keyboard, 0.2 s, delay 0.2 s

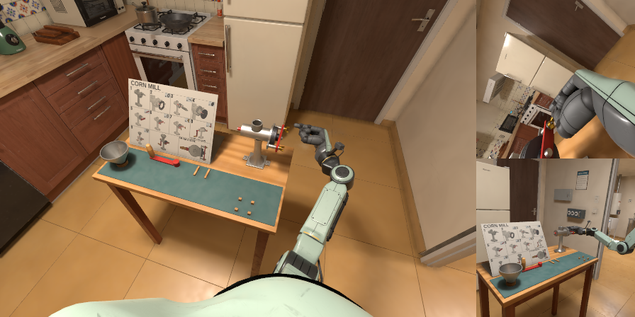R 234 559 655, -79 -5 61, 60 15 79, 0, tips 27 53 97, 23 57 149, 8 53 89, -14 49 80. Base. Head 31 49. Camera 739, 0 75 66, 100 0 0

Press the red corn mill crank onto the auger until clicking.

> z82 thumb -4 -45 19 index 4 33 -3 middle 0 48 34
